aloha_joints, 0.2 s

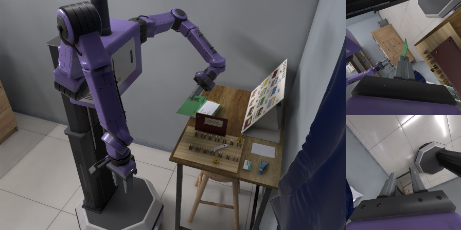R joints 158 14 -28 140 -1 -17 -91, 298 -380 201, 0 0 -100, -94 35 0, 40. L joints 85 74 69 106 -12 -82 -28, 367 209 206, -35 -78 -52, 70 16 -70, 1. Torso joints 813. Base. Camera 659 -935 992, -26 75 -61, 94 33 1
[1.477, 1.297, 1.206, 1.857, -0.211, -1.433, -0.492, 0.01, 2.756, 0.241, -0.484, 2.440, -0.012, -0.294, -1.591, 0.43, 0.813, 0.000, 0.000, 0.000]

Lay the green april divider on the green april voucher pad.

[1.316, 1.407, 1.183, 1.815, 0.102, -1.330, -0.794, 0.00, 2.755, 0.241, -0.484, 2.440, -0.012, -0.294, -1.591, 0.43, 0.813, 0.000, 0.000, 0.000]
